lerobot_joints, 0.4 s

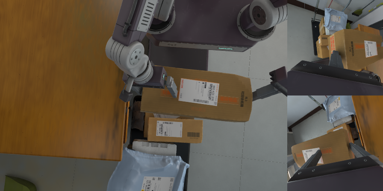R joints 17 -6 121 27 60 -24, 354 -170 964, 23 34 -91, -6 -93 -36, 110. L joints 30 -1 136 49 56 103, 344 164 918, 32 -53 -79, -34 -84 43, 0. Torso joints 525. Camera 434 -213 1704, -9 0 -100, -7 100 1
{"right_j1.pos": 17.3, "right_j2.pos": -6.2, "right_j3.pos": 121.4, "right_j4.pos": 27.1, "right_j5.pos": 60.4, "right_j6.pos": -24.2, "right_grip.pos": 100, "left_j1.pos": 29.7, "left_j2.pos": -0.7, "left_j3.pos": 135.8, "left_j4.pos": 48.6, "left_j5.pos": 55.5, "left_j6.pos": 102.6, "left_grip.pos": 0, "t1.pos": 524.9}

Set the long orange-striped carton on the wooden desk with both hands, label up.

{"right_j1.pos": 39.1, "right_j2.pos": -4.4, "right_j3.pos": 117.8, "right_j4.pos": 27.7, "right_j5.pos": 68.9, "right_j6.pos": -36.1, "right_grip.pos": 100, "left_j1.pos": 6.5, "left_j2.pos": -0.8, "left_j3.pos": 133.8, "left_j4.pos": 54.5, "left_j5.pos": 49.0, "left_j6.pos": 112.0, "left_grip.pos": 0, "t1.pos": 525.3}
